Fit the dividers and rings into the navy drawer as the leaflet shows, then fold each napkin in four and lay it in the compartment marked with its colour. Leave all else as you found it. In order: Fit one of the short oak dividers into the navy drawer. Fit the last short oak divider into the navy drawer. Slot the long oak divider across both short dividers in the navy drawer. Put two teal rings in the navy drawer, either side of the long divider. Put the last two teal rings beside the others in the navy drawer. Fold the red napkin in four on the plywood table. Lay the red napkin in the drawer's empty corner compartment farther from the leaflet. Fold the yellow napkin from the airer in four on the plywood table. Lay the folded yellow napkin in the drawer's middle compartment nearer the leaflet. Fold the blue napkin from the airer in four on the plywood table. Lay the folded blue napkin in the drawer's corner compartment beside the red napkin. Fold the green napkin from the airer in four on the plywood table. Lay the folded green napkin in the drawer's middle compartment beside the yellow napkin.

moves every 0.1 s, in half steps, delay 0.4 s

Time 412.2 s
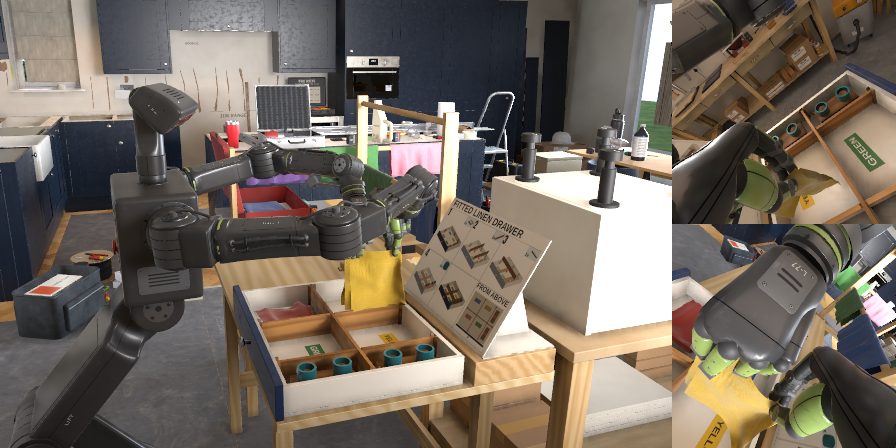C516 R537617601500600502469498595000t516531624i524545624m507545625r490543556l478542551e502581521 L514617594500600499469501595000t516466624i524450624m508453625r490457556l478458551e450573665

hold
hold
hold
hold
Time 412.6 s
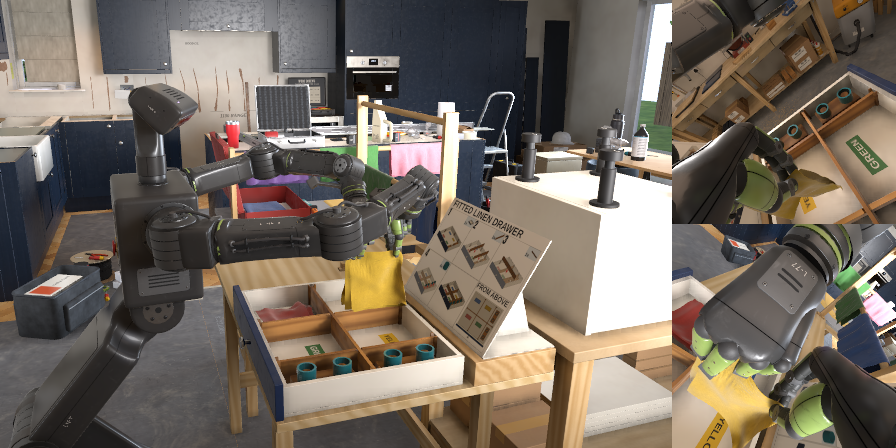C516 R537616601500600502469498595000t516531624i524545624m507545625r490543556l478542551e502581521 L514617594500600499469501595000t516466624i524450624m508453625r490457556l478458551e450573665

hold
hold
hold
hold
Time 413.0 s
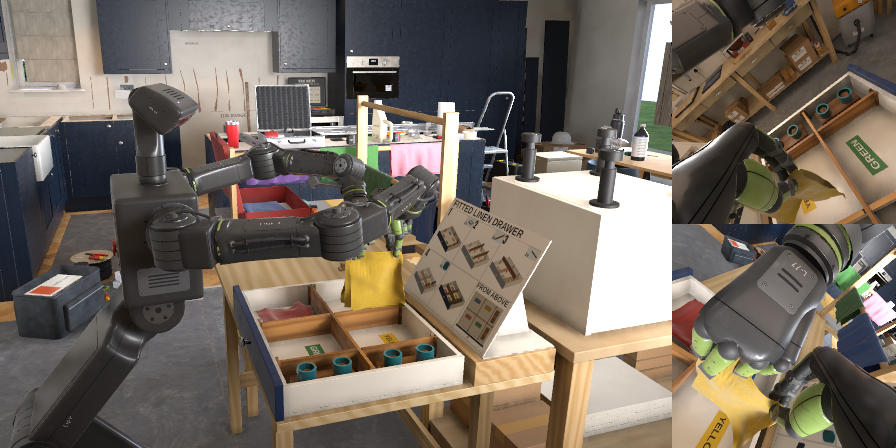C516 R537616601500600502469498595000t516531624i524545624m507545625r490543556l478542551e502581521 L514617594500600499469501595000t516466624i524450624m508453625r490457556l478458551e450573665

hold
hold
hold
hold
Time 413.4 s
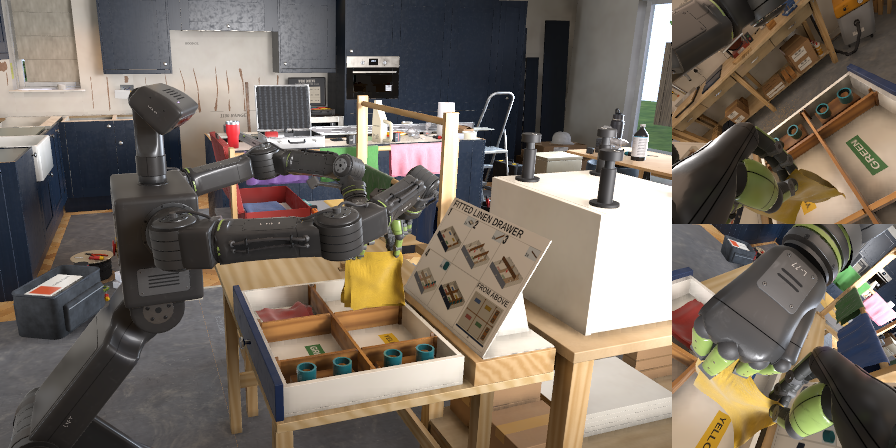C516 R537616601500600502469498595000t516531624i524545624m507545625r490543556l478542551e502581521 L514617593500600499469501595000t516466624i524450624m508453625r490457556l478458551e450573665

hold
hold
hold
hold
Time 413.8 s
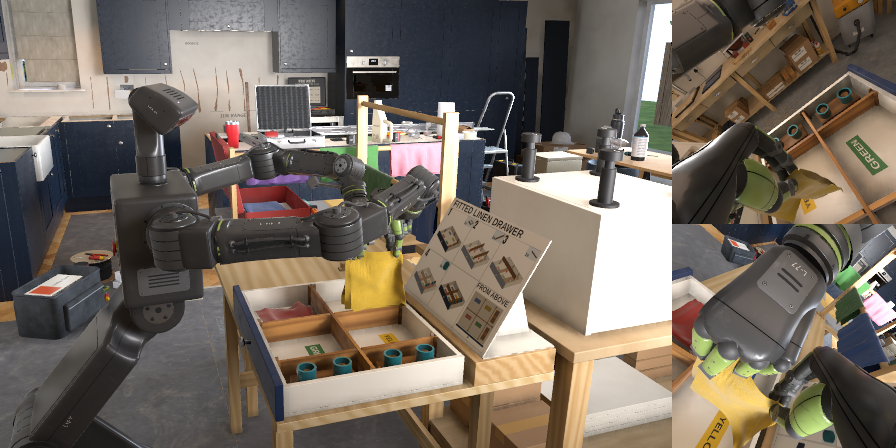C516 R537616601500600502469498595000t516531624i524545624m507545625r490543556l478542551e502581521 L514617594500600499469501595000t516466624i524450624m508453625r490457556l478458551e450573665

hold
hold
hold
R495500509 L495500509
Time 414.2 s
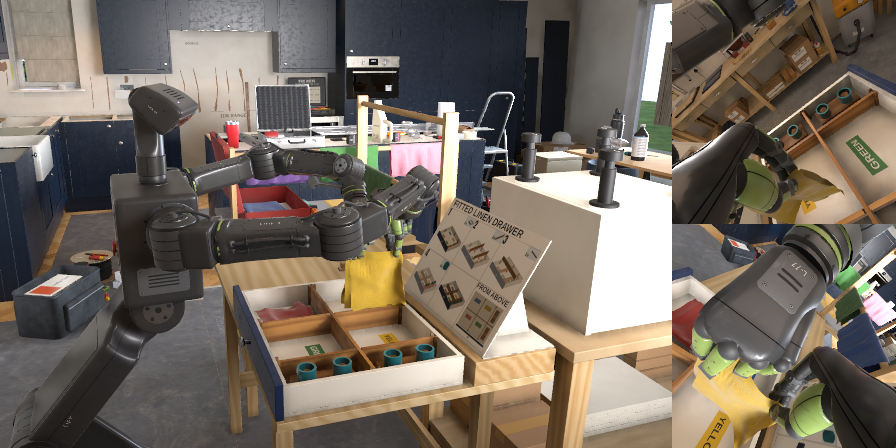C516 R537616601500600502469498595000t516531624i524545624m507545625r490543556l478542551e502581521 L514617594500600499469501595000t516466624i524450624m508453625r490457556l478458551e450573665

R493502519 L493500519
R488502532 L488502530
R485502538 L487502536
R484502543 L486502542
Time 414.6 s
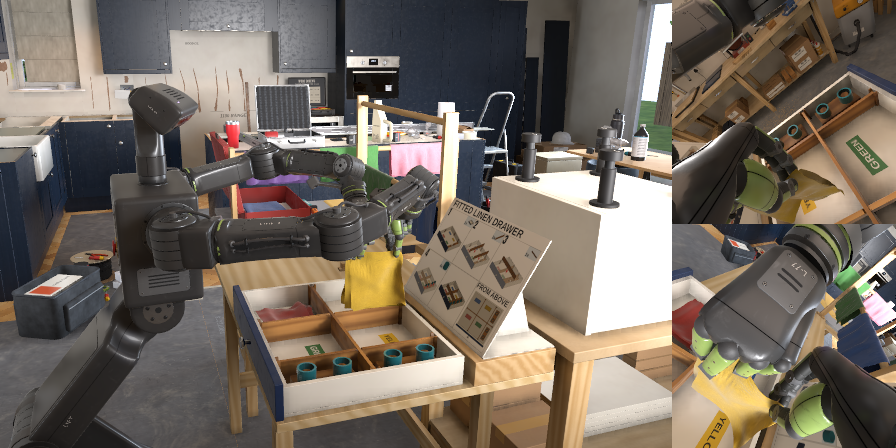C516 R537616601500600502469498595000t516531624i524545624m507545625r490543556l478542551e502581522 L514617594500600499469501595000t516466624i524450624m508453625r490457556l478458551e450573665

R486502542 L486500544
R486502542 L484502543
R486502542 L486502542e476498530
R486504542 L486502542
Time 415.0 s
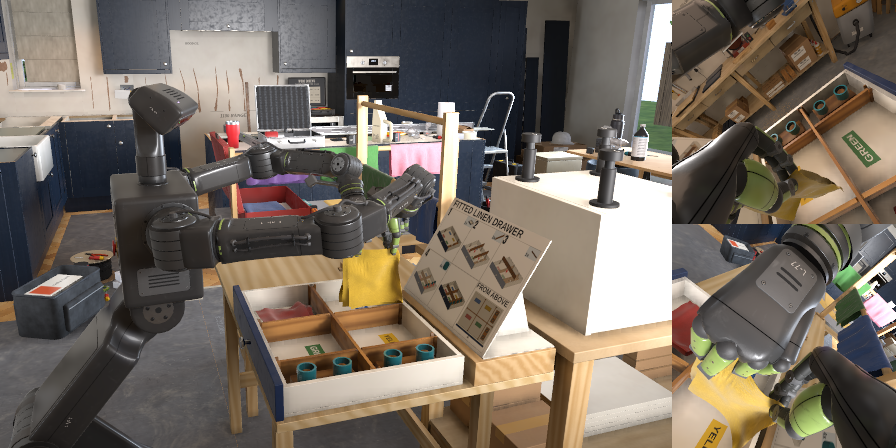C516 R535617609500600502469498595000t516531624i524545624m507545625r490543556l478542551e502581527 L511617602500600499469501595000t516466624i524450624m508453625r490457556l478458551e447574671

R486506542 L486504542
R486512540 L485512538498500500500
R485518538e494500529 L487518536
R487524534 L487524534
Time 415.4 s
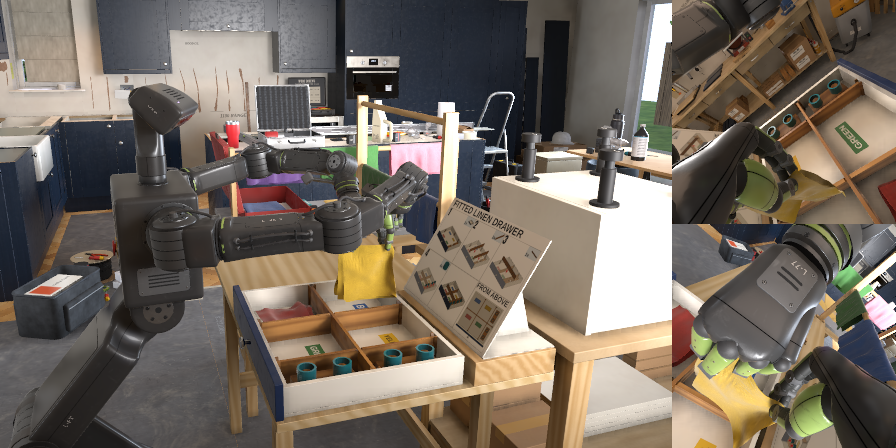C516 R532617617500600502469498595000t516531624i524545624m507545625r490543556l478542551e502581535 L509617610500600499469501595000t516466624i524450624m508453625r490457556l478458551e442574677

R488526532 L486528532
R489532524 L489532524
R492538515 L494536515e491508509
R497540505 L499540504e497512505
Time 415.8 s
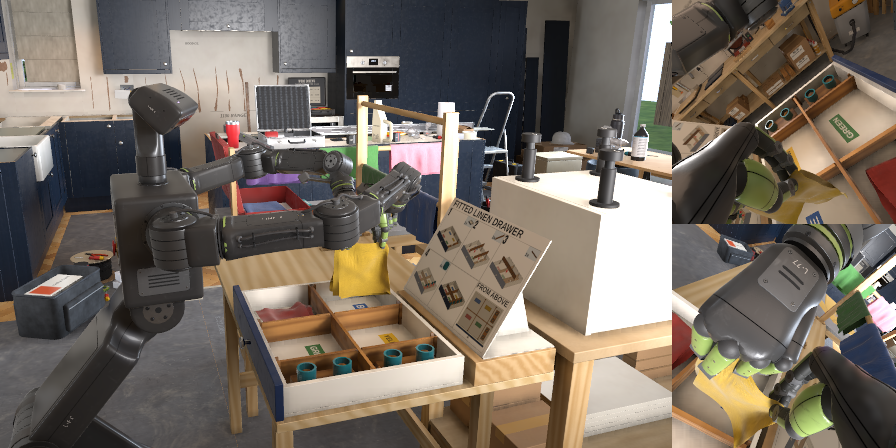C516 R529621627500600502469498595000t516531624i524545624m507545625r490543556l478542551e501582542 L506620619500600498469502595000t516466624i524450624m508453625r490457556l478458551e438578683

R501538494 L501538494e506514497
R505532479 L503532481
R508524469 L506522471
R509514462 L509516462
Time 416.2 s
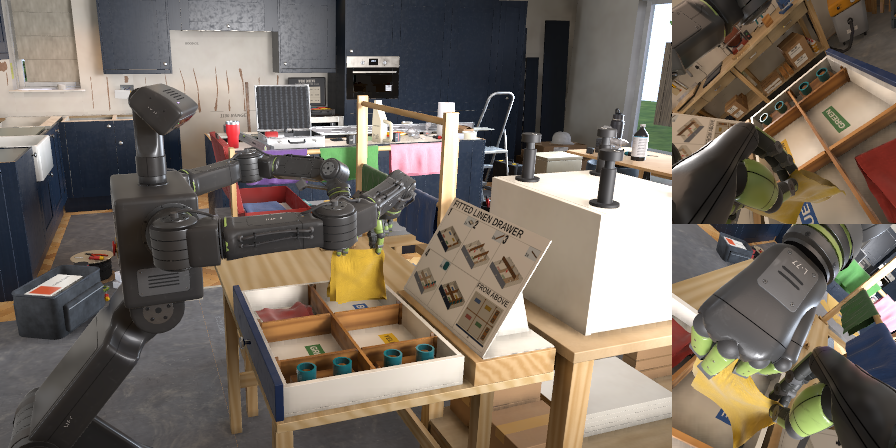C516 R528628631500600502469498595000t516531624i524545624m507545625r490543556l478542551e500586545 L505627623500600498469502595000t516466624i524450624m508453625r490457556l478458551e435581685

R510508458 L512512456
R512508456 L512510456
R512510456 L512508458
R512512458 L512510458
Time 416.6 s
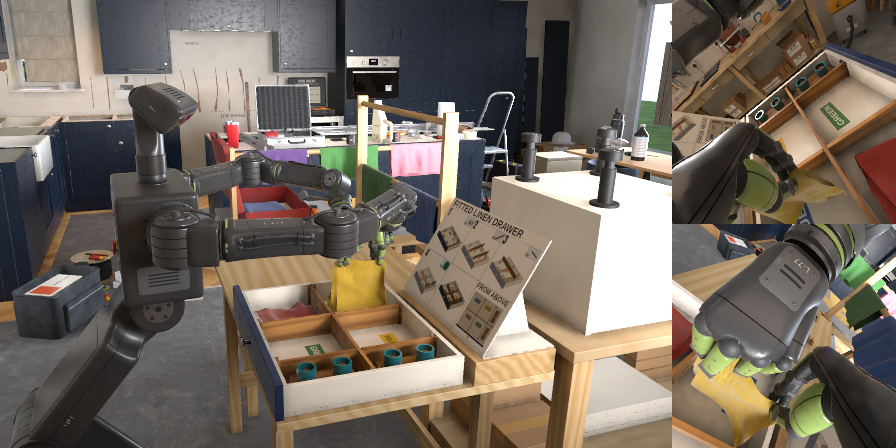C516 R530633625500600502469498595000t516531624i524545624m507545625r490543556l478542551e501589539 L507633618500600498469502595000t516466624i524450624m508453625r490457556l478458551e439583683

R512512458 L512512458
R512516458e502502469 L510516460e522498471
R510520460 L510520460
R511520462 L510520460
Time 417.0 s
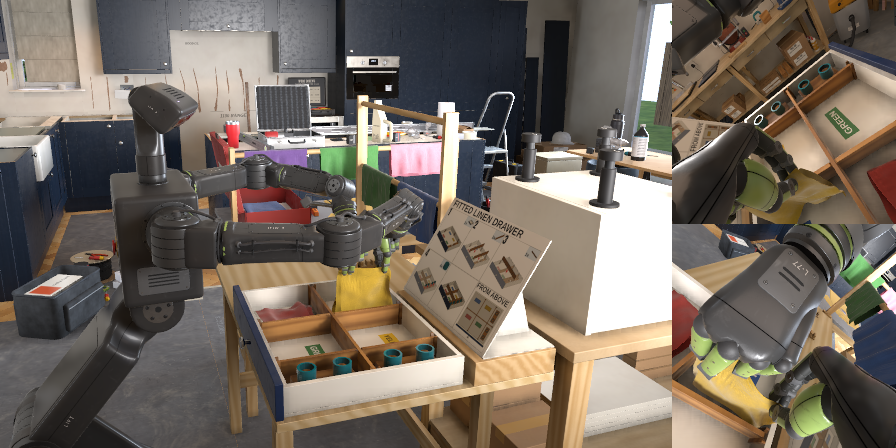C516 R532635617500600502469498595000t516531624i524545624m507545625r490543556l478542551e502591531 L509634610500600498469502595000t516466624i524450624m508453625r490457556l478458551e444584677

R511520462 L511520462
R509518464 L509518466502498498500
R506516471 L508516471
R505512477 L505512477
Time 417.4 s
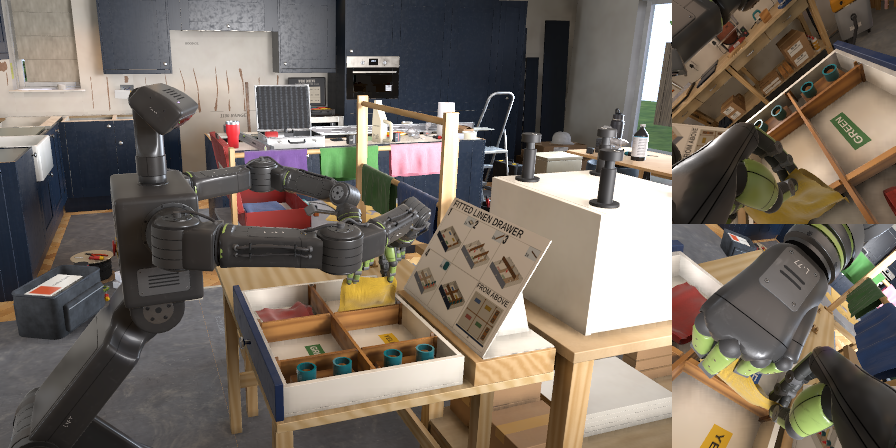C516 R535638609500600502469498595000t516531624i524545624m507545625r490543556l478542551e502592525 L512638601500600498469502595000t516466624i524450624m508453625r490457556l478458551e449585670

R504510483 L504510483
R501506490 L501506492
hold
hold
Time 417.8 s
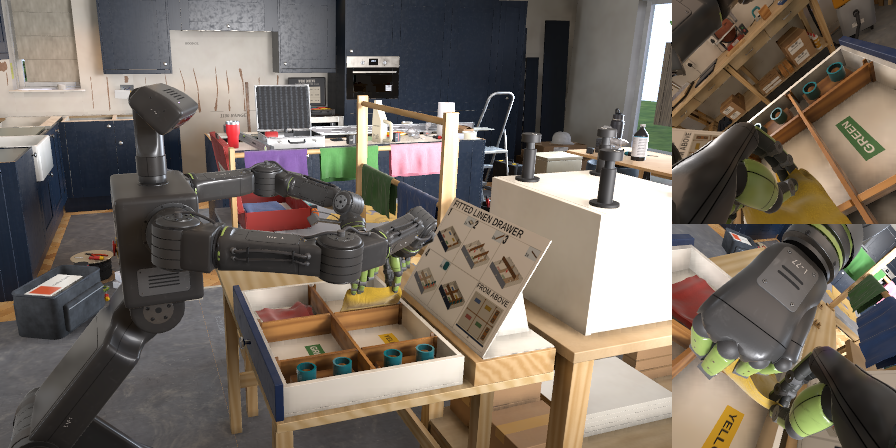C516 R538642601500600502469498595000t516531624i524545624m507545625r490543556l478542551e502594520 L515641594501600499468501595000t516466624i524450624m508453625r490457556l478458551e452587665

hold
hold
hold
hold
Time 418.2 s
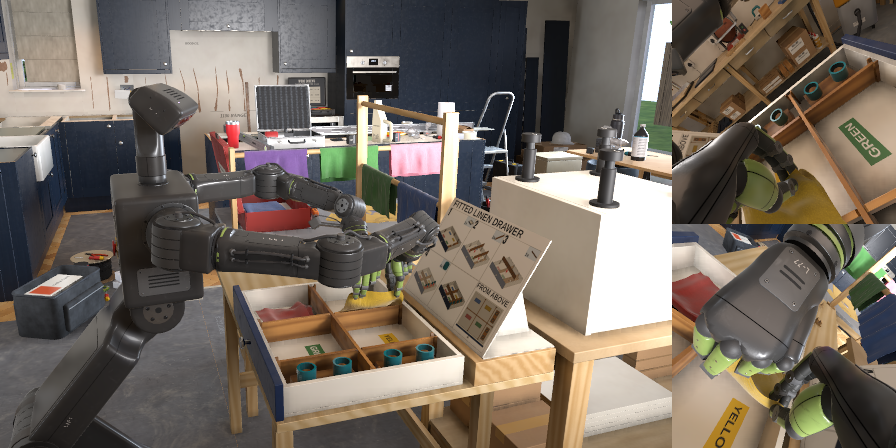C516 R538643600500600502469498595000t516531624i524545624m507545625r490543556l478542551e502595519 L515642592501600499468501595000t516466624i524450624m508453625r490457556l478458551e452587664

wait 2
R499506496 L499506494
R500510488 L500512488
R503518479 L503518479
R505520477 L505522477
R505524475 L505524475
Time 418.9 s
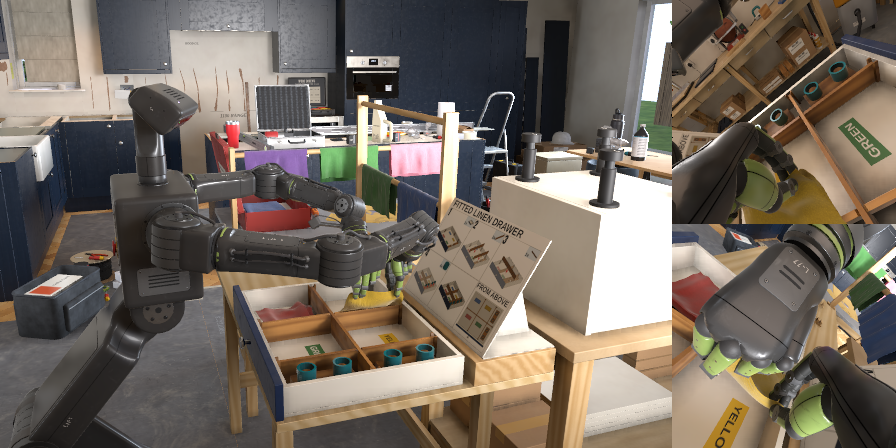C516 R538643600500600502469498595000t516531624i524545624m507545625r490543556l478542551e502595519 L515642592501600499468502595000t516466624i524450624m508453625r490457556l478458551e452587664

R504524473 L505522475
R504522473 L503522475e511508476
R505522475 L503522475e507506479
R505524475 L505522475e507510477
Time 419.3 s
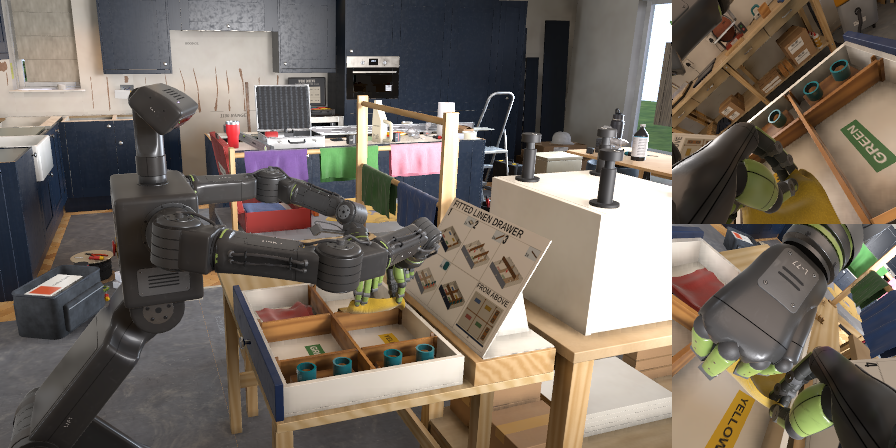C516 R540648594500600502469498595000t516531624i524545624m507545625r490543556l478542551e501597516 L517647587501600499468501595000t516466624i524450624m508453625r490457556l478458551e454590660

R505524477 L505524475e508512475
R505524477 L505524475
R505524477 L505524477
R505522477 L505524477
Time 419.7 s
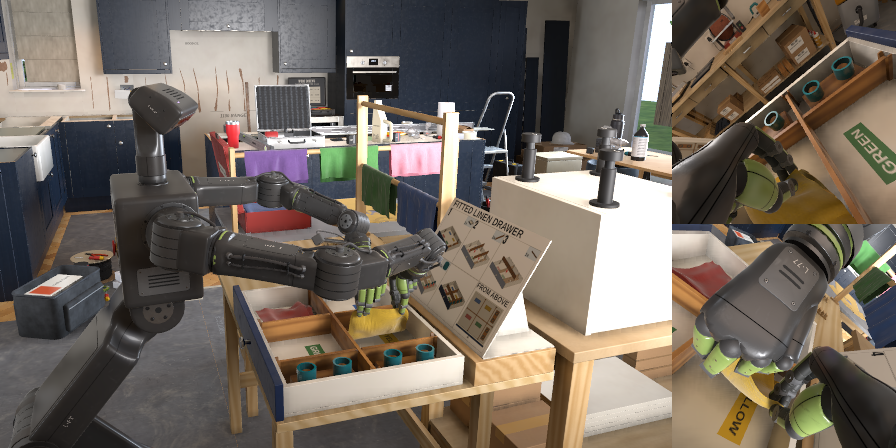C516 R541652589500600502469498595000t516531624i524545624m507545625r490543556l478542551e501599513 L518652581501600499468501595000t516466624i524450624m508453625r490457556l478458551e456592655

R505524477 L505526479e505530475
R505526479e499504494 L505526479e501542476
R505526479 L505526479e500540474
R505524481 L505526481
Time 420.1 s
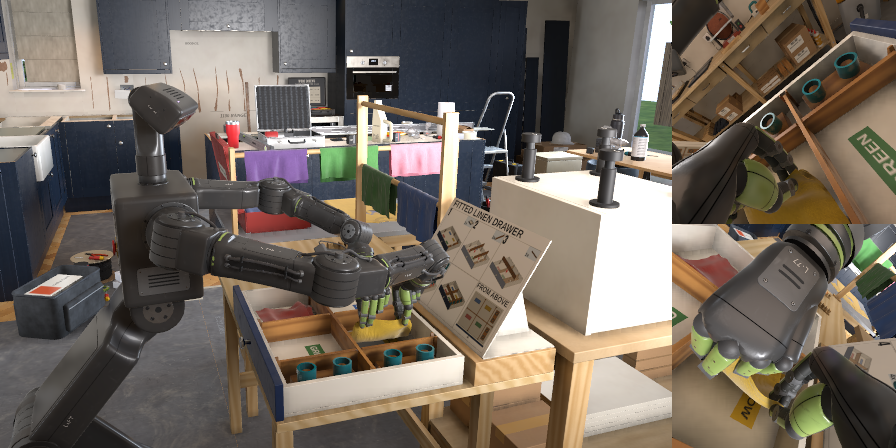C516 R543657584500600502469498595000t516531624i524545624m507545625r490543556l478542551e500601511 L519656577500600499468501595000t516466624i524450624m508453625r490457556l478458551e458595649

R502526484 L504526483
R500518488 L501520490
R501512492 L499510494
L498504498
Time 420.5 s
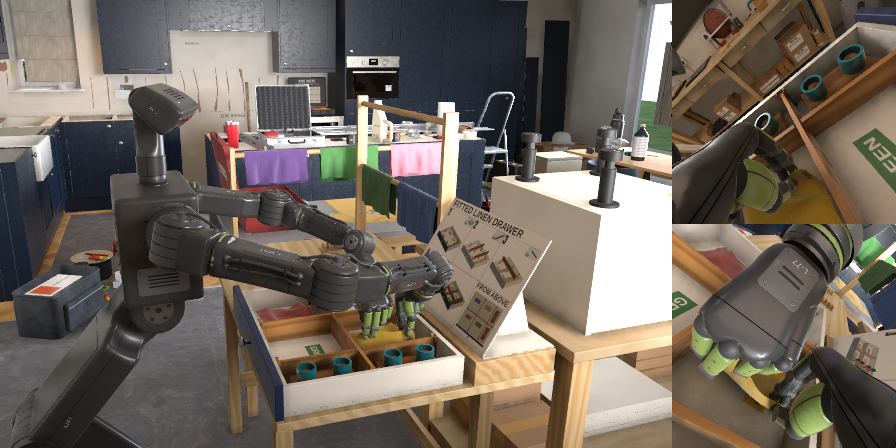C516 R544662580500600502469498595000t516531624i524545624m507545625r490543556l478542551e499603509 L521662572500600499468501595000t516466624i524450624m508453625r490457556l478458551e458603644

L498502500
hold
hold
Rt501519494i496493497 Lm497510495
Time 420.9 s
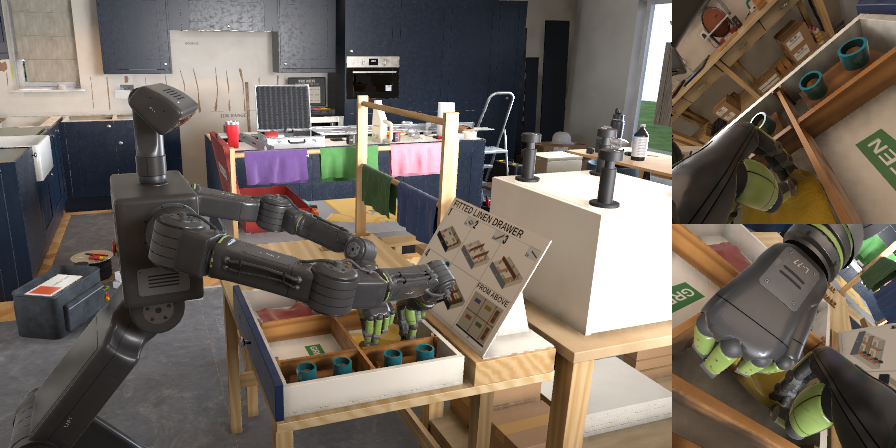C516 R545665578499600502469498595000t516531624i524545624m507545625r490543556l478542551e499604509 L521664570501600499468502595000t516466624i524450624m508453625r490457556l478458551e458605641

Rt501514496i498499499m499499497r500499502l500499501 Lt501486496i498502499m498503497r500500502l500501501
Rt500504499i500510501m500512500r500499504l501498505 Lt500497499i500492501m499491499r500501503l500501503
Rt499497500i501518502m500518501r500497507 Lt499505500i501485501m500484500r500502508l501503506
Rt499494501i502520501m500518501r500498507l501499506 Lt499508500i500485500m499482500r500501505l501502507
Ri500515500m499512501 Lt499508501i500490500m499488501
Ri499506499m499505500l500500502 Lm499495500r500500502
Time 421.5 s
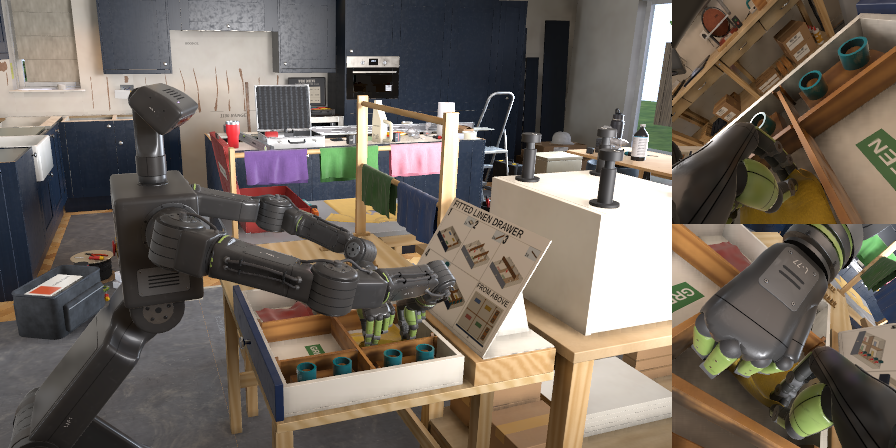C516 R545665578500600502469498595002t516534623i524550625m507552624r490542559l479540554e499604509 L521664570501600499468502595002t516464623i523446625m507448625r490458558l478460553e458605641

Ri499501500r500500502l500500502
Rl500500501 Lr500500502
Li500501500r500500502
hold
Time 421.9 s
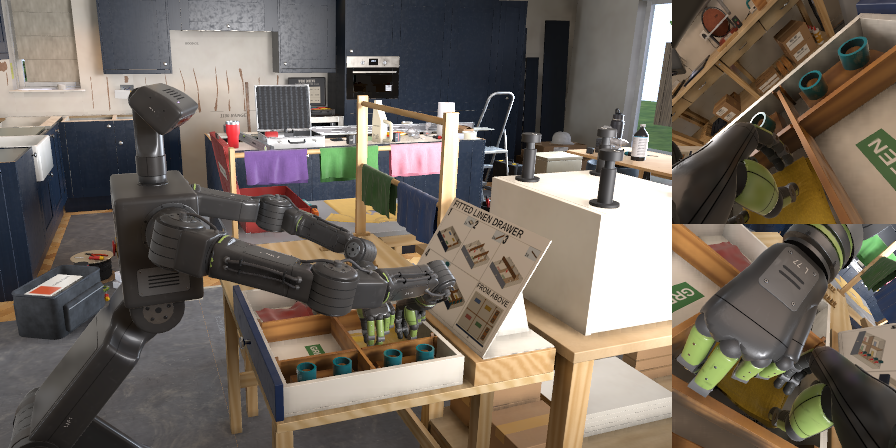C516 R545665578500600502469498595025t515527625i524567625m506567625r490540565l479539559e499604509 L521664570501600499468502595024t514473624i524433625m506434625r490459563l479461559e458605641

L498500500
R498498500 L498498500m500499501
R498496500 L498496498
R498494498 L498494498
R498490498 L499490496
R499484496 L499484496m500500499
R499480496 L499480496
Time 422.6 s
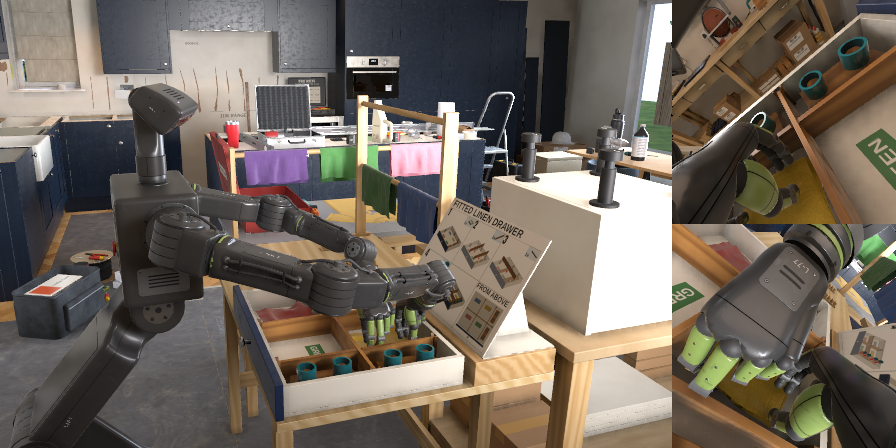C516 R545664578500600502469498595025t515527625i524567626m506567625r490540566l479539560e499604509 L521664570501600499468502595024t515473624i524434625m506433625r490459566l479461559e458604641

R499478496 L500478498
R498474498 L499472496
R498468498 L499468496
R498458498 L498458498
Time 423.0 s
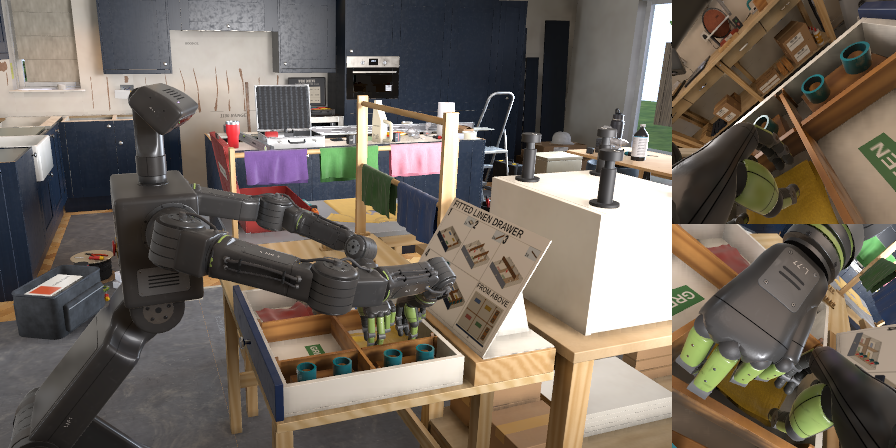C516 R545662577500600502469498595025t515527625i524567626m506567625r490540566l479539560e499603508 L522661569501600499468501595024t515473624i524434625m506433625r490459566l479461559e459603641

R498448500 L496450503
R495442509 L495444509e502464514
R494442515 L494442513e499462518
R491442521 L491440521e497462525
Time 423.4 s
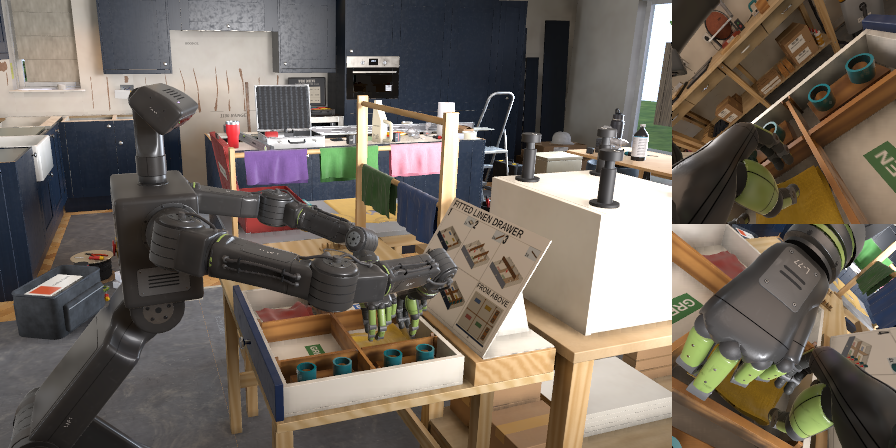C516 R545655576500600502469498595025t515527625i524567626m506567625r490540566l479539560e499600506 L522655569501600499468501595024t515473624i524434625m506433625r490459566l479461559e459599641

R488440530 L488440528
R485448535 L487448534
R487454534e507472519 L487456534
R490468528 L488470530
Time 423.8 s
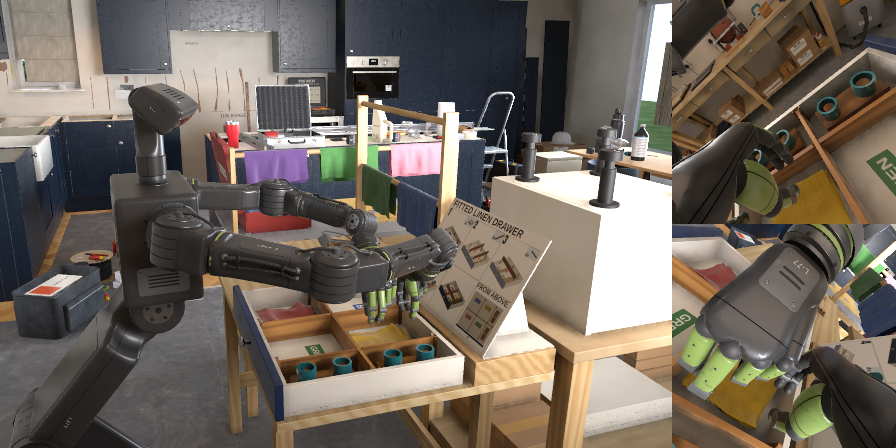C516 R544641579500600502469498595025t515527625i524567626m506567625r490540566l479539560e500594507 L521641571501600499468502595024t515473624i524434625m506433625r490459566l479461559e459591645

R491478521 L491480521
L495490511
R497498505 L496496503
hold
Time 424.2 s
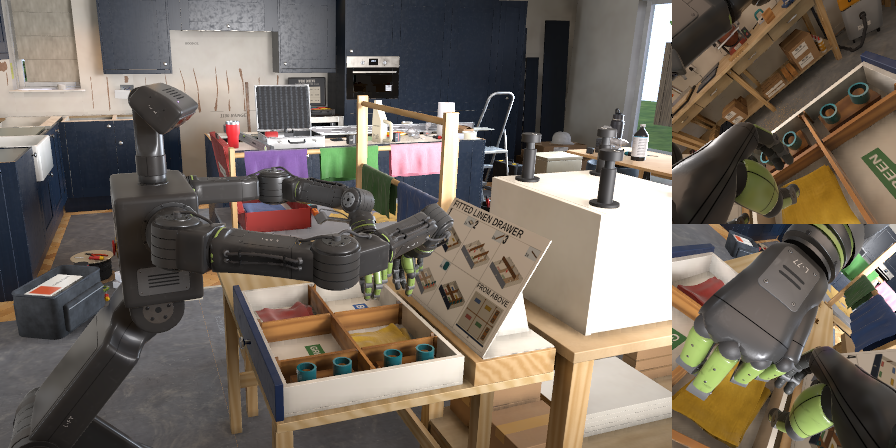C516 R542632585500600502469498595025t515527625i524567626m506567625r490540566l479539560e501589510 L519632577501600499468502595024t515473624i524434625m506433625r490459566l479461559e457587652

hold
B500501500
B502506500
B505516500
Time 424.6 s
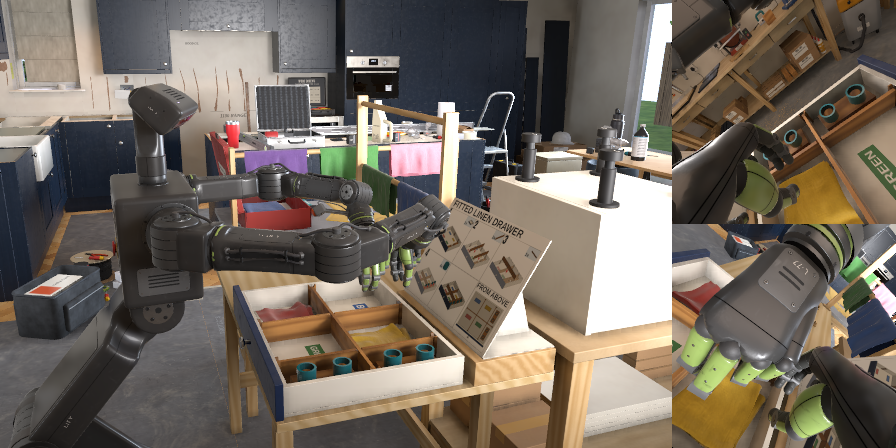C516 R542630587500600502469498595025t515527625i524567626m506567625r490540566l479539560e501589511 L518630579501600499468501595024t515473624i524434625m506433625r490459566l479461559e457586654

B509529500
L497502508498500500500 B513540500
B516549500
B518556500
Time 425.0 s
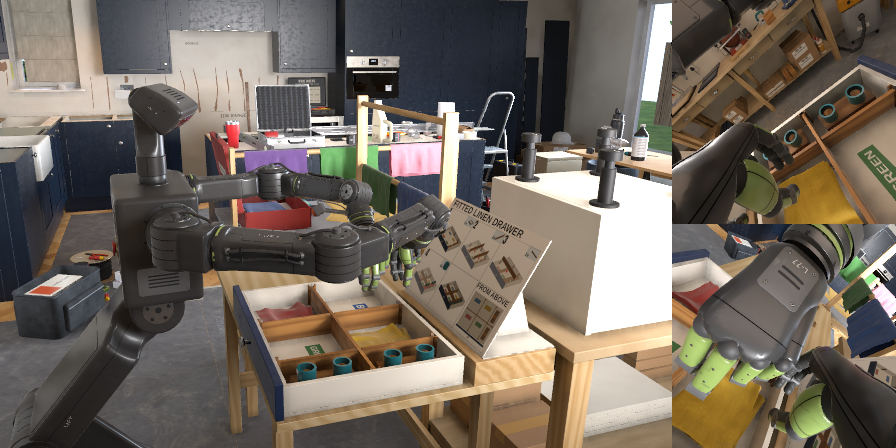C516 R541630588500600502469498595025t515527625i524567626m506567625r490540566l479539560e501589514 L518630580501600499468501595024t515473624i524434625m506433625r490459566l479461559e457586657

B519560500
B520562501
B520562501
B519559500
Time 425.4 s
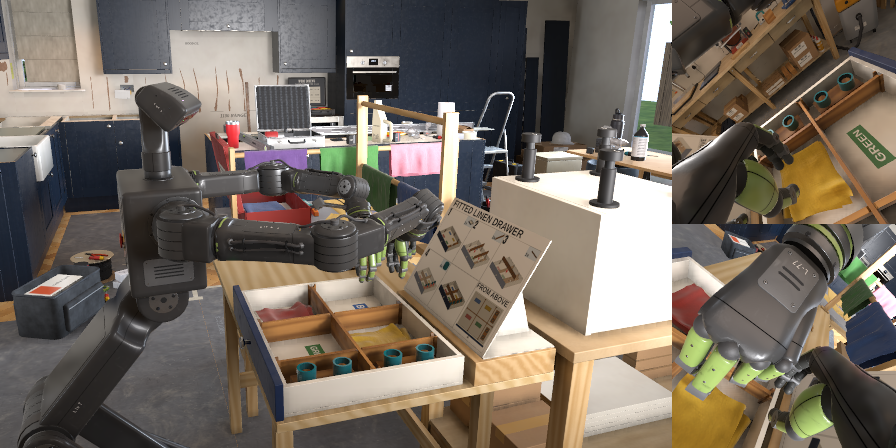C516 R540630611500600502469498595025t515527625i524567626m506567625r490540566l479539560e499589535 L517630603501600498468502595024t515473624i524434625m506433625r490459566l479461559e455586678

B517553500
B514545500
R497500496 B512536500
B508524500
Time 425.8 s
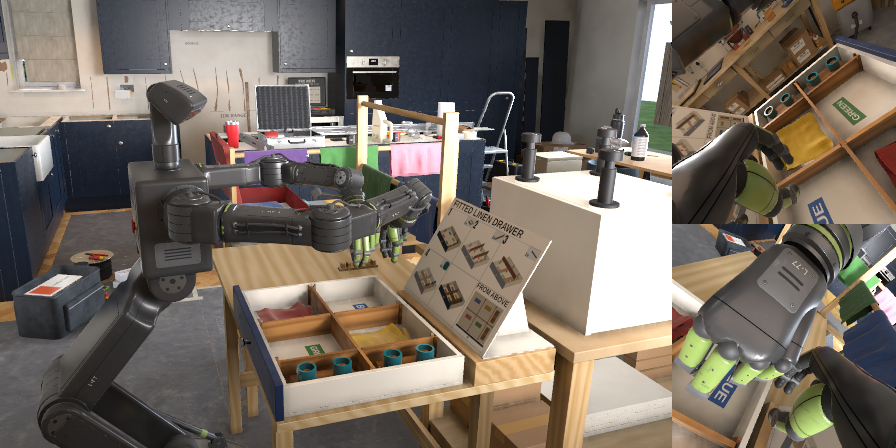C516 R538631639500600502469498595025t515527625i524567626m506567625r490540566l479539560e497589563 L515630631500600498468502595024t515473624i524434625m506433625r490459566l479461559e453586705

B504512500
hold
hold
hold
